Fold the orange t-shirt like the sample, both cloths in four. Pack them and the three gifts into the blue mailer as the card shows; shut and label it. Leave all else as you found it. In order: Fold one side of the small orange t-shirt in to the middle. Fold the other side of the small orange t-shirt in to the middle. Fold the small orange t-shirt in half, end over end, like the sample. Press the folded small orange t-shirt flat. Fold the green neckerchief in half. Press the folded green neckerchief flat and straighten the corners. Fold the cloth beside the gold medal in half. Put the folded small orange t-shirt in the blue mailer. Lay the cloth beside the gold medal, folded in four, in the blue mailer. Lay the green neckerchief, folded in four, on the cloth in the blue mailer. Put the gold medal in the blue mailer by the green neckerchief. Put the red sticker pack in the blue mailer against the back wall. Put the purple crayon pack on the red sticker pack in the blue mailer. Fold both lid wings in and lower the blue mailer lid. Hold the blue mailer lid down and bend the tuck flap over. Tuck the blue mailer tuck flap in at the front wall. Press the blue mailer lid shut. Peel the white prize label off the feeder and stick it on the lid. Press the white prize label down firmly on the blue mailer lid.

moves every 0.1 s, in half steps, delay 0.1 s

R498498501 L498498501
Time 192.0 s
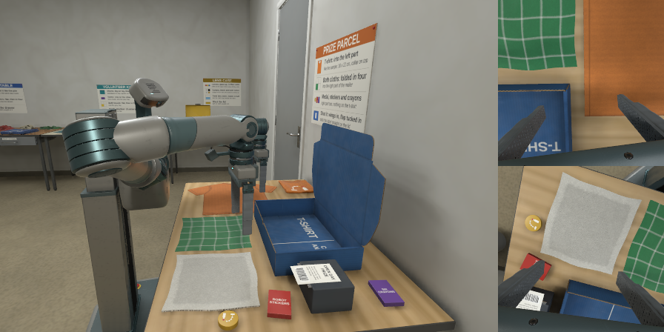C515 R493594428500600500473500596128e428529374 L507606541500600500473500596128e478548620

L498488515501500497500
L501476537502500493500
L504462560503500489500
L506454572504500486500
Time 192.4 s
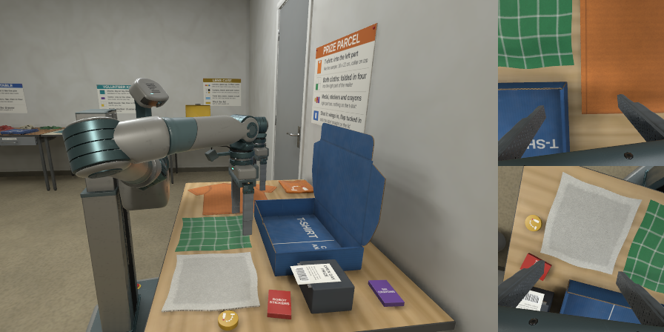C515 R493594428500600500473500596128e428529374 L508603545503600501473500596128e476546624

L509450581503500484500
L510450587505500484500
L512452593505500482500
L514454598505500482500
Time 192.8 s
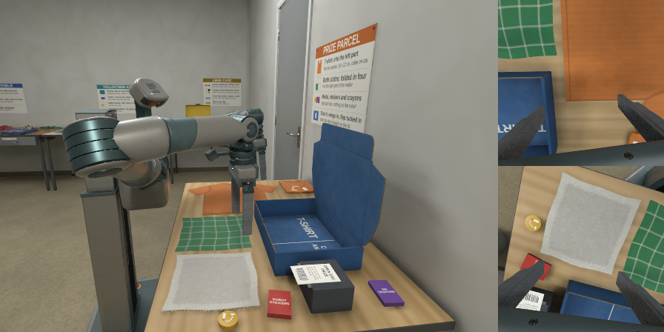C515 R493594428500600500473500596128e428529374 L510595559513599503473500596128e470541635

L517456602505500482500
L520460605507500481500
L523462606507500481500
L523464608506498479500
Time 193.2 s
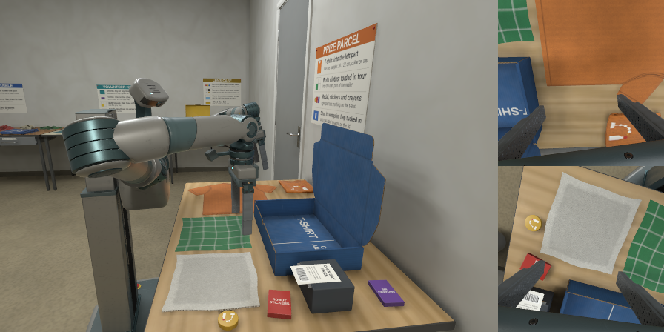C515 R493594428500600500473500596128e428529374 L513588577523597506473500596128e462539648

L526466609506498479500e442492568
L528470609506500479500
L529472606507500481500
L528474604507500481500
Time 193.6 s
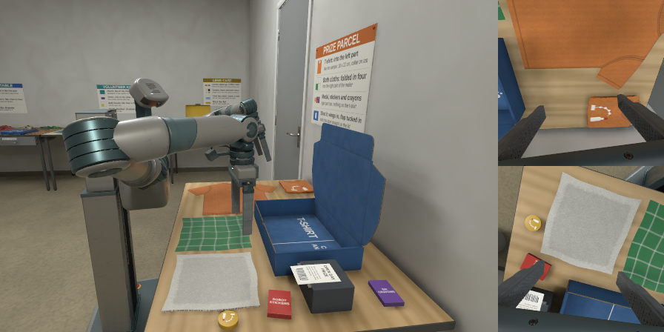C515 R493594428500600500473500596128e428529374 L518583595535593509473500596128e452539660

L529478600505500482500
L530482595505500484500
L528486590505500484500
L528488583506498486500
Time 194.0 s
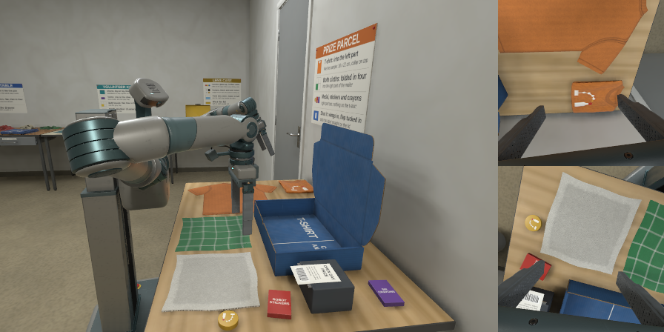C515 R493594428500600500473500596128e428529374 L524580611544589512473500596128e443541668

L520490565505500488500
L512494538502500493500
hold
L499498504
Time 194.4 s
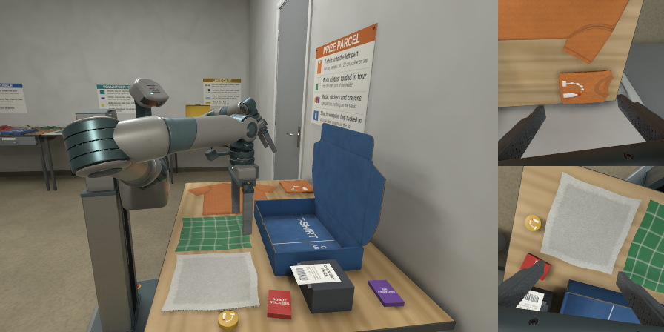C515 R493594428500600500473500596128e428529374 L527579619548587513473500596128e440543672

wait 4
L496498501
hold
hold
L496494501499500498500
L497480497501500491500
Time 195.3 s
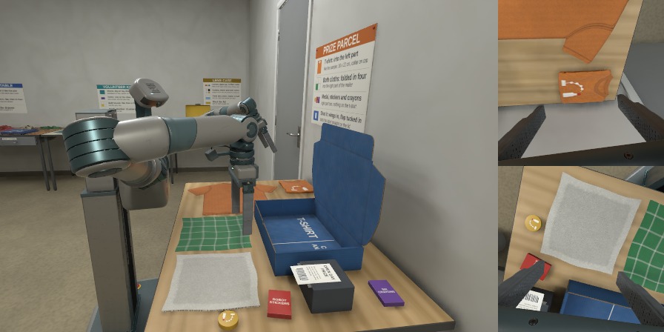C515 R493594428500600500473500596128e428529374 L526579620548587514473500596128e439543672

L497464490503502482500
L498448486505504475500
L497440484506504471500
L499434484507506469500
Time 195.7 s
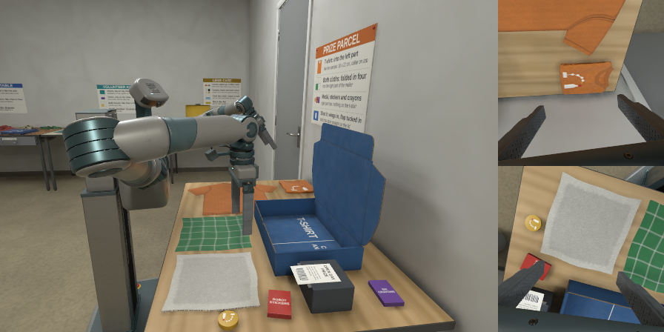C515 R493594428500600500473500596128e428529374 L526572618558580515474501597128e437541673

L498430482506506467500
L498426480506506465500
L498424480505506463500
L498420480507506462500e483482505
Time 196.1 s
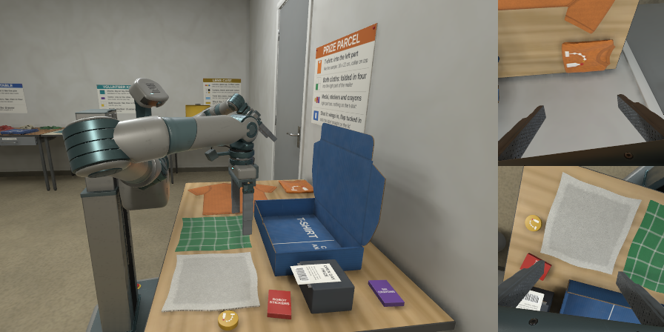C515 R493594428500600500473500596128e428529374 L527560614574566515478502598128e434539674

L497418478506506460500
L497418478508506460500
R496498501 L495418476508506460500
L495418476507506462500
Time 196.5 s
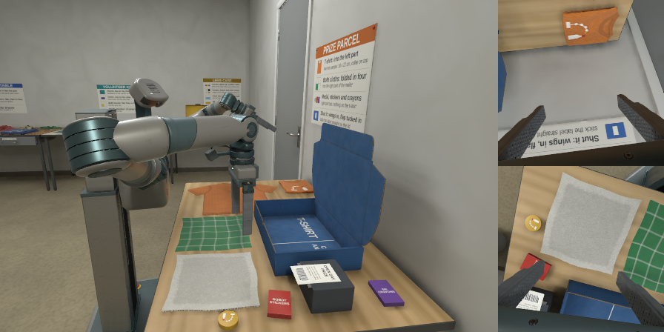C515 R493594428500600500473500596128e428529374 L526544610589544515482502598128e432536674

L495418476507506462500
L493420479507506462500
L493422479508506464500
L494426481506506467500
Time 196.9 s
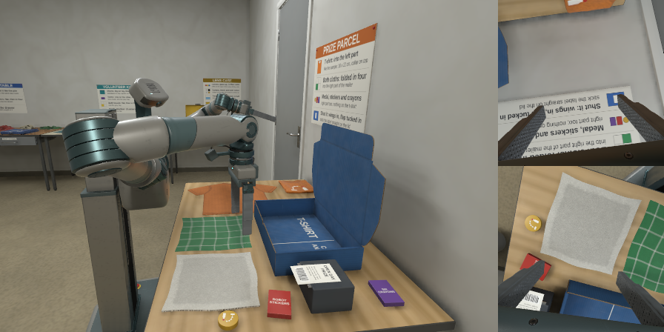C515 R493594428500600500473500596128e428529374 L526531606596523513486501599128e432535674

L494430481504506467500
L492436482505506469500
L493444483506504473500
L493460492505502482500
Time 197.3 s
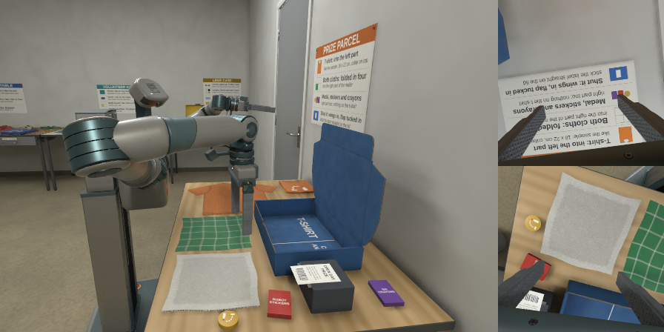C515 R493594428500600500473500596128e428529374 L525522603599508511489500599128e432535674

hold
L496492499
L498498501499502498500
L498498501
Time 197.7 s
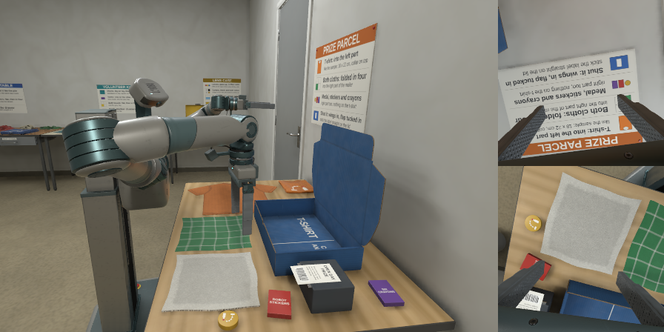C515 R493594428500600500473500596128e428529374 L525519602599504511489500599128e432535674

hold
hold
R498494501 L496496501
R498486501e504488501 L496488501e499484498
R498472501e504474501 L497472503e499470498
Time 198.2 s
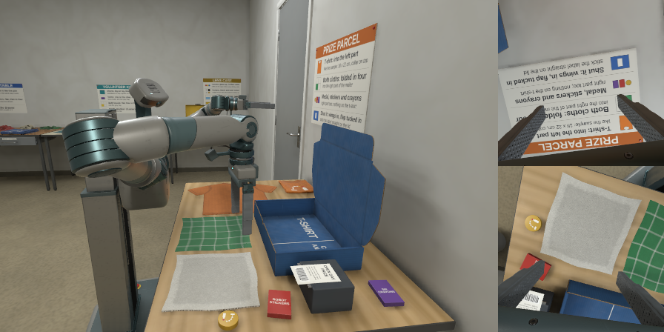C515 R493594428500600500473500596128e428529374 L525519602599504510490500600128e432535674

R498456501e503458501 L497456503e500454500
R496442501e503448501 L496442501e499446498
R496432501e503442501 L496434501e501442497
R496432501e503440501 L496432501e501440497
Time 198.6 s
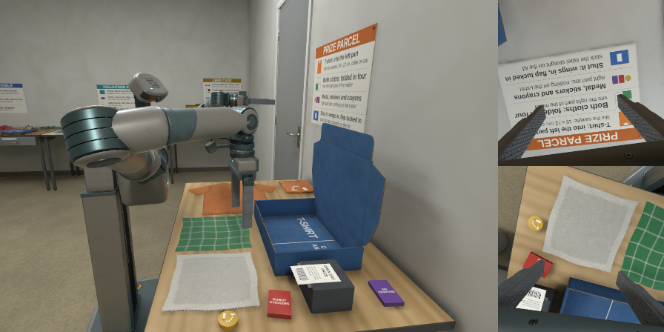C515 R493586428500600500473500596128e428520374 L525512602599503510490500599128e432526674

R498436501e503440501 L497434503e501442497
R498442501e504444501 L497440503e502444499
R499444503e504444501 L496444501e502446499
R497442503e504446501 L496444501e502446499
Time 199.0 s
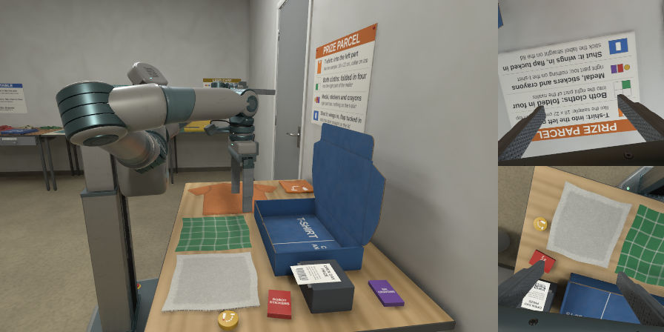C515 R493575428500600500473500596128e428510374 L525501602599504510490500599128e432516674

R496444501e503446501 L496446501e502446499
R496444501e503446501 L496444501e502446499
R498446501e503446501 L497446503e502448499
R498444501e504446501 L497444503e502448499
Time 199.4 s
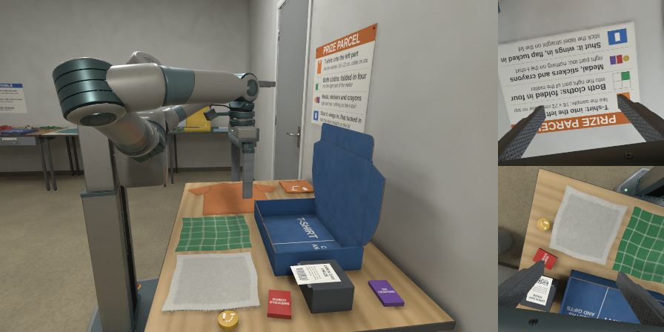C515 R493566428500600500473500596128e428501374 L525492602599504510490500599128e432507674

R498446501e504446501 L499448503e502448499
R496452501e504450499 L498454501e503450501
R496466501e504460499 L496466501e503462501
hold
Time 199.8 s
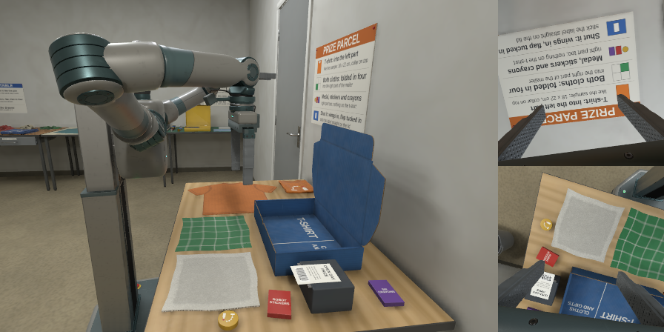C515 R493558428500600500473500596128e428492374 L525483602599504510490500600128e432498674

hold
hold
hold
hold
hold
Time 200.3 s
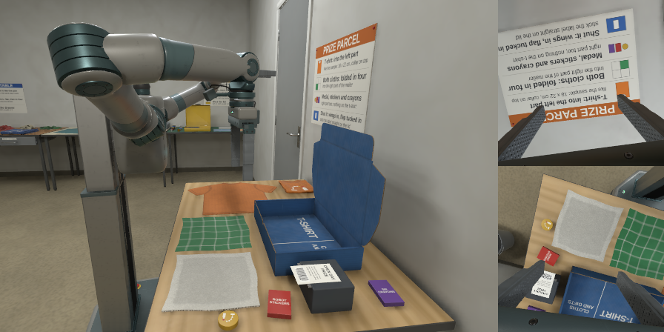C515 R493557428500600500473500596128e428491374 L525482602599504510490500600128e432497674

B497503498
B489511494
B478521488
B468531482
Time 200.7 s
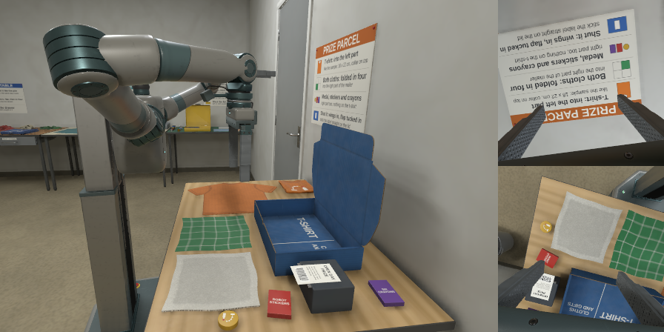C515 R484557429499600500475499597128e420491376 L521482602600504508492500600128e429497676

B461538478
B458542476
B458542476
B461539478
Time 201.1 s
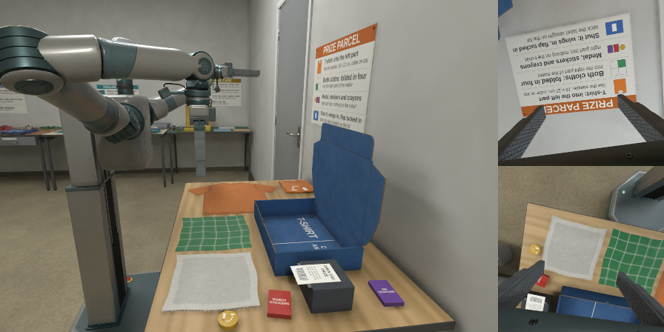C515 R454556435500600500482500598128e388491385 L502481605600503501499500600128e418497684

B467533481
B476524486
B486514492
hold
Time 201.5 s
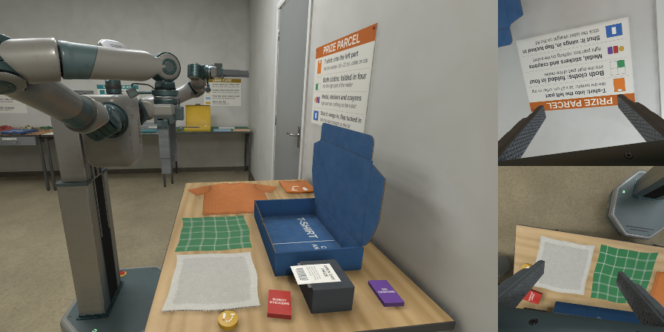C515 R440556439500600500485500599128e369491393 L493482608600503497503500600128e411498690

hold
hold
hold
hold
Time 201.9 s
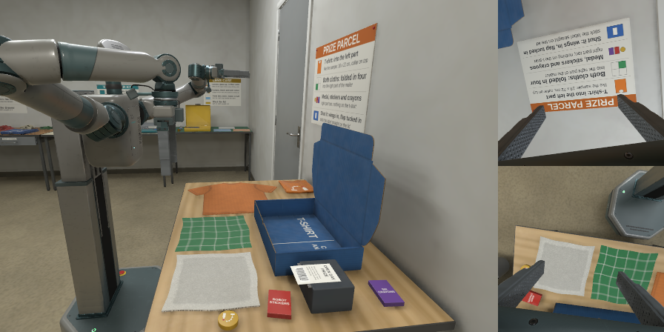C515 R441557438500600500485500599128e369491392 L495482606600504497503500600128e412497690

hold
hold
hold
hold
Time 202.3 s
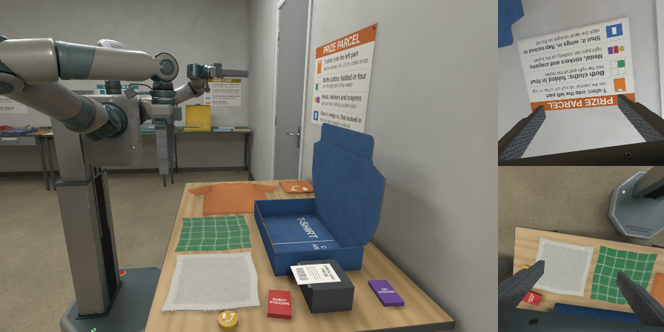C515 R441556438500600500485500599128e369491393 L495482606600504497503500600128e411497690

hold
hold
hold
hold
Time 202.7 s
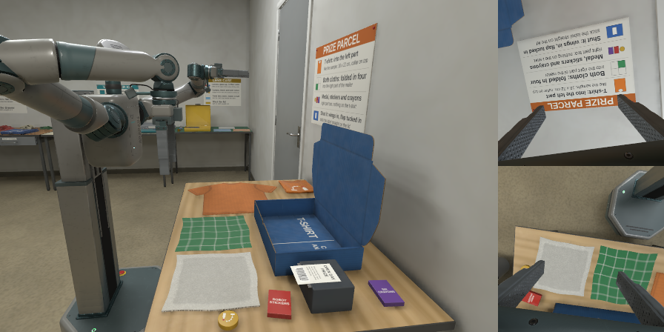C515 R441556438500600500485500599128e369491393 L495482606600503497503500600128e411497690

R498500501500502500500
R503504501502504499500
R504508501504508499500e508520493
R509514501506512500500e511532488
R513520500508518500500e517542486
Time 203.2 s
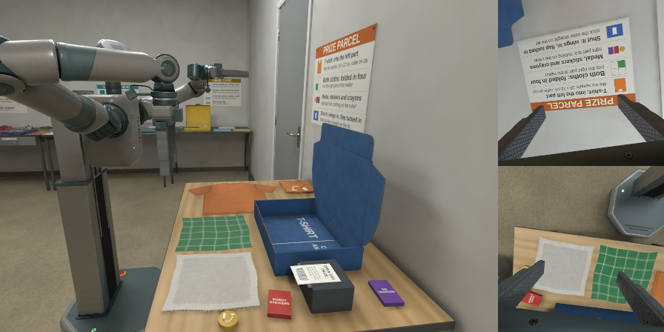C515 R442558438500600502489498599128e369494392 L495482606600504497503500600128e411497690

R517526501511522501500e519546486
R522532504511526501500e522556483
R525538507513528500500e526566483
R528542510513532502500e533574484
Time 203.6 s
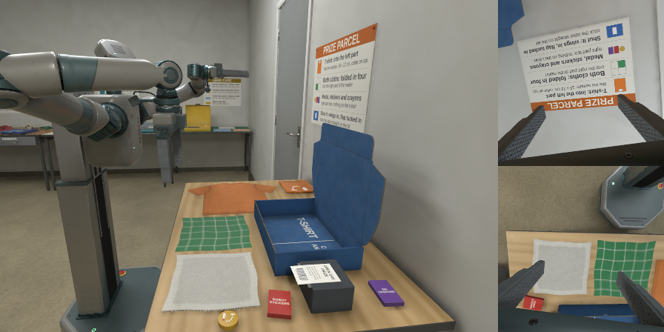C515 R445562438500600508501492600128e373503389 L495482606600504497503500600128e411497690

R534548515514534504500e539582486
R539552519514536506500e549588489
R544558526515538508500e554596492
R547560536516538510500e560598496
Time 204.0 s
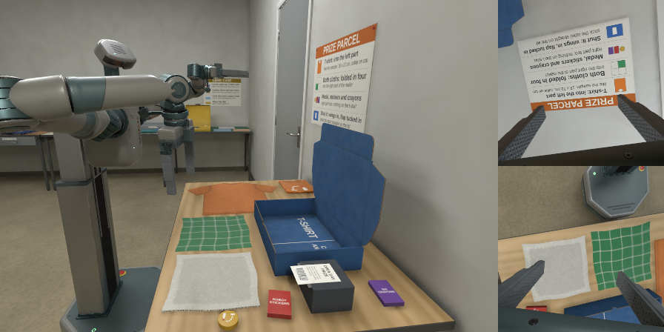C515 R451571441500599516522484596128e379516387 L495482606600504497503500600128e411497690

R552564545516540510500e570598503
R555566554514540512500e576602510
R558566564513540515500e586598519
R561566573512538517500e593596530
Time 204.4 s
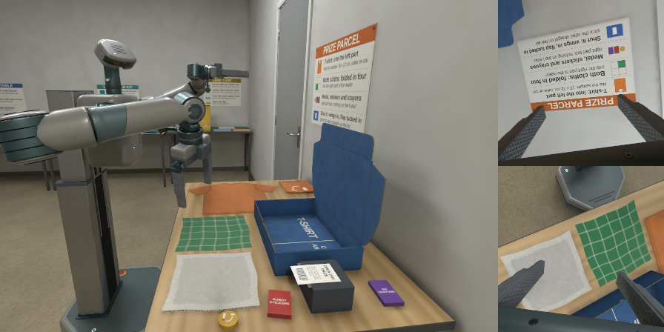C515 R460582448498597526545478587128e391533388 L495482606600504497503500600128e411497690

R562564585510538518500e598590539
R563562595506536519500e602580546
R562558604503536518500e608574556
R562552611500534519500e610564564
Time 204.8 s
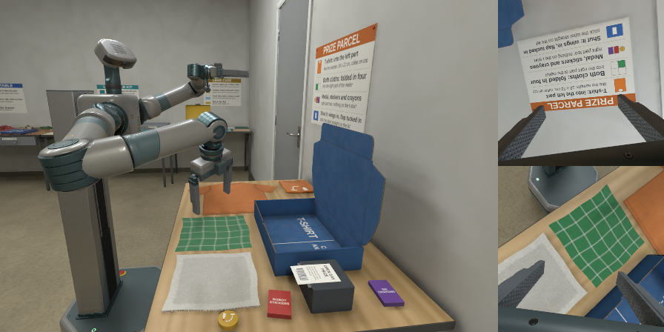C515 R473595464493594532567481571128e408547396 L495482606600504497503500600128e411497690

R560546618497532518500e613556574
R557540623495530516500e614544582
R554534626492530515500e612536589
R549528625490528514500e609524594
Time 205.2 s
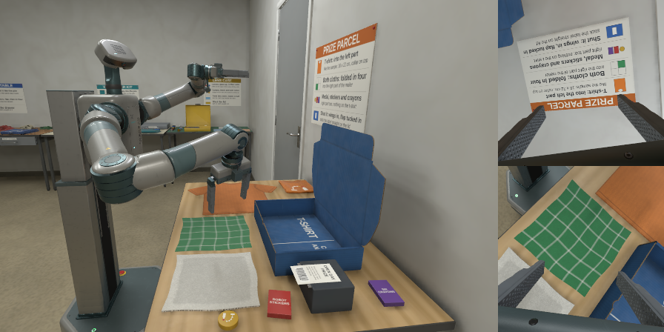C515 R482602482488594532580489560128e428555409 L495482606600504497503500600128e411497690

R545522624487528510500e604514597
R543516623483526507500e598504599
R539510620483524505500e593496603
R534506615482524503500e587490605
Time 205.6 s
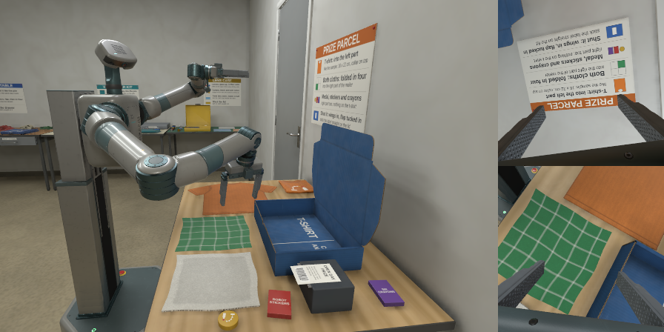C515 R490606503486596526589500546128e445557426 L495482607600504497503500600128e411497690

R530502610481522500500e578484603
R528498602480522498500e571476601
R523494595482520495500e561476596
R521492586481520493500e554472592
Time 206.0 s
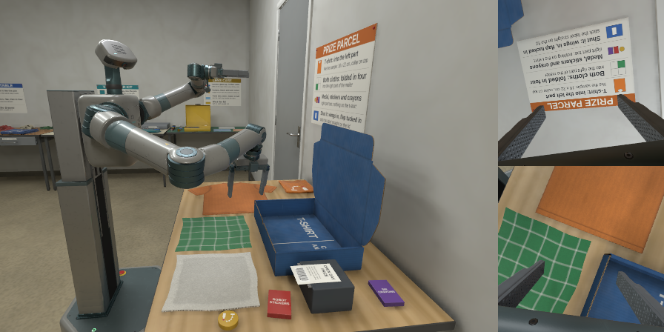C515 R496607521488598517594505534128e457553443 L495482607600504497503500600128e411497690

R518492576483518493500e545474584
R517490568484516490500e540470580
R515490560487514492500e533472571
R512490553487514492500e526476563
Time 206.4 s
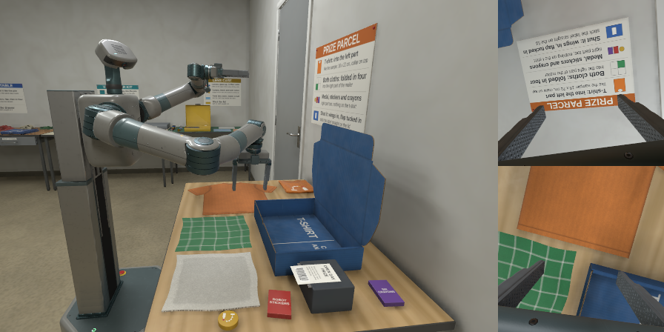C515 R499606534494600507597505523128e464548456 L495482607600504497503500600128e411497690

R509492543489512493500e522478556
R506490534491510492500e516482543
R506492525494506494500e513482536 L497498499
R503492518496504495500e507492523
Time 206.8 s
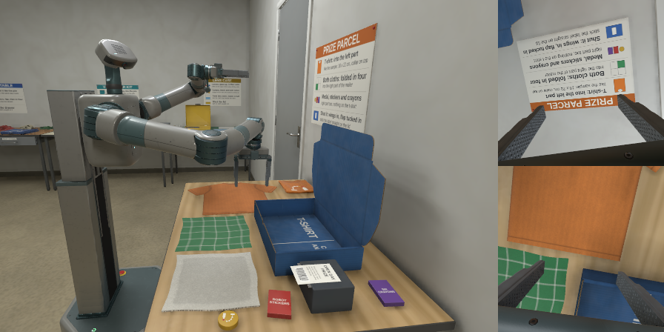C515 R501604542499600501599501516128e467545464 L495482607600504497503500600128e411497690

R501496510e505496515
R499496504499502498500
R498498501
hold
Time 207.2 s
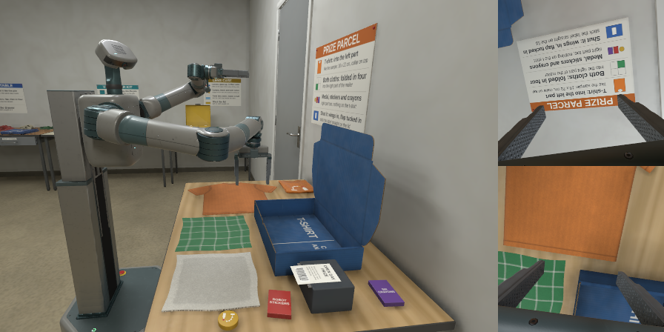C515 R501604544500600500599500514128e468544466 L495482607600503497503500600128e411497690

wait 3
R496496499
R495496497
hold
hold
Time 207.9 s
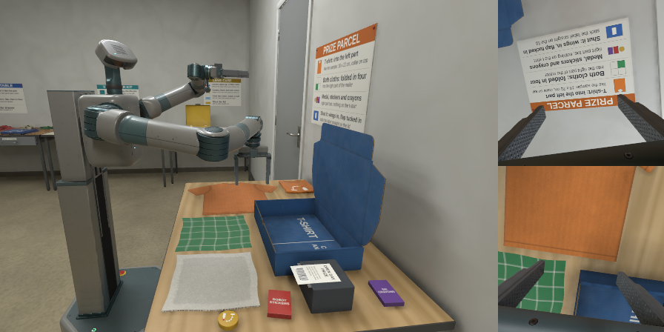C515 R501604544500600500599500514128e468544466 L495482607600503497503500600128e411497690

hold
L506512506495494506497
L514526517488488510493
L520540523484482516500
L523546526480480517497
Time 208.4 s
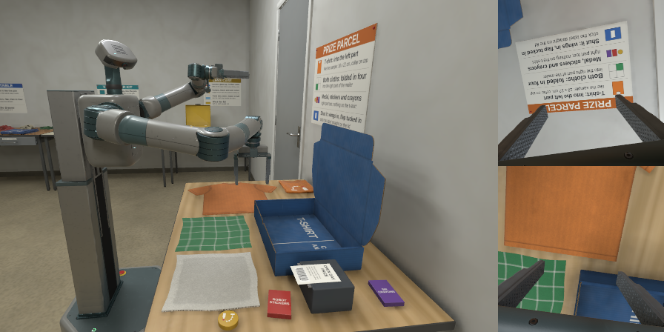C515 R501604544500600500599500514128e468544465 L496484609600507501499504600121e413498689

L523552526481478519500
L523554528479476519495
L523558526479476519500
L525562526477476520496
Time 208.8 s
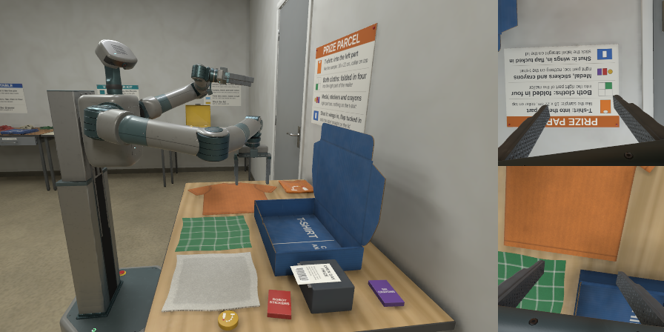C515 R501604544500600500599500514128e468544465 L501494614598518512485515598113e417500685

L525568526477476520500
L525570526477474520496
L525574526476474522500
L525578526476472522495
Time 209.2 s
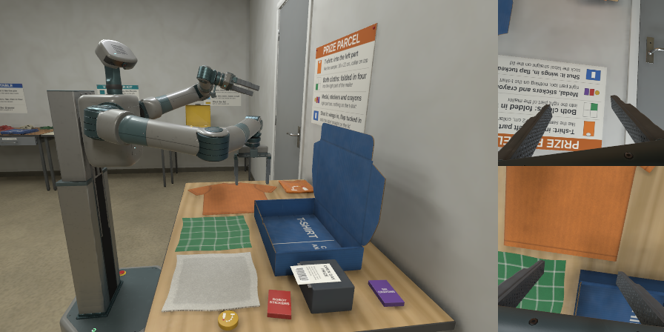C515 R501604544500600500599500514128e468544465 L505505618592532522469525592105e422503682

L524582524474472523500
L522588524474472523495
L522590523474472525500e526530482
L521594521474472525495e519514481
